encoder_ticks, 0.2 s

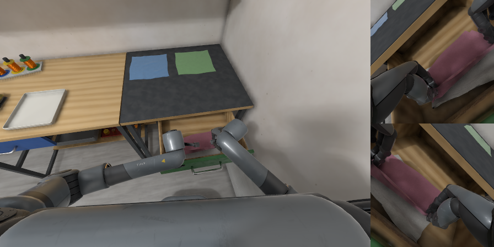R joints -6 31 -32 114 13 -73 27, 420 -183 709, -27 -6 -96, 94 20 -28, 0, tips 16 35 123, 24 48 124, 6 46 124, -14 43 56. L joints 22 31 -72 109 9 -82 81, 396 14 709, -27 -1 -96, -96 -4 27, 0, tips 18 -39 122, 24 -53 125, 6 -45 123, -14 -43 56. Torso joints 648. Base. Head -3 57. Camera 120 -4 1389, 54 -3 -84, -5 -100 0
1977,2397,1680,3350,2192,1221,2350,0,16,35,123,24,48,124,6,46,124,-14,43,56,2304,2405,1232,3293,2153,1119,2973,0,18,-39,122,24,-53,125,6,-45,123,-14,-43,56,648,0,0,2048,2015,2700

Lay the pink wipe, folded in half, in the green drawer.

1978,2398,1681,3353,2194,1217,2350,0,21,65,110,23,31,116,6,34,116,-13,42,56,2305,2407,1235,3296,2156,1117,2971,0,20,-64,110,23,-38,118,6,-33,116,-13,-42,56,648,0,0,2048,2015,2700
